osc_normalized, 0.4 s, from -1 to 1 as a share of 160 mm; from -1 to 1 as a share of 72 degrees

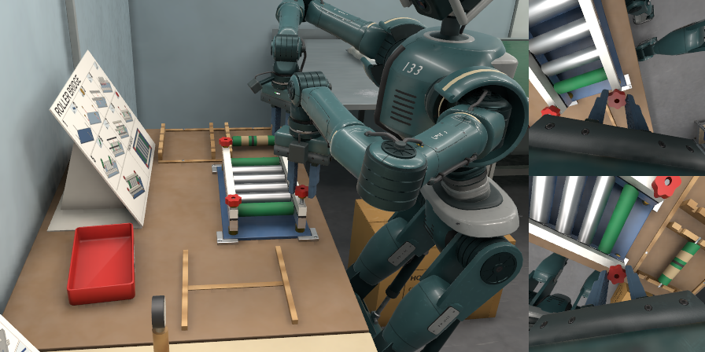R 344 -146 104, 0 0 -100, 63 -77 0, 31. L 347 144 105, -1 0 -100, -85 52 1, 30. Base. Camera 557 1135 647, -12 -88 -45, -99 12 3

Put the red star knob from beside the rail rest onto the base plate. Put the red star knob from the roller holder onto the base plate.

[-0.001, -0.002, -0.049, 0.000, 0.000, 0.000, 0.51, 0.001, -0.002, -0.049, 0.000, 0.000, 0.000, 0.52, 0.000, 0.000, 0.000]
